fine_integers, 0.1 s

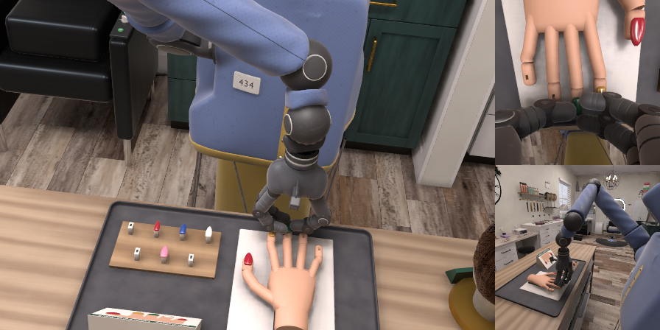R 497 104 44, 0 0 -100, -1 -100 0, 1, tips 0 -13 157, 15 11 159, -15 10 160. Base. Camera 1332 110 936, -74 -9 -66, -19 98 8
49734,10443,4429,-31410,123,-62,135,0,-1328,15741,1517,1138,15865,-1517,976,15952,0,0,0

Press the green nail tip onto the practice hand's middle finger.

49718,10407,2870,-31425,115,-4,0,0,-1093,15711,1517,900,15882,-1517,795,15909,-3,-5,-2
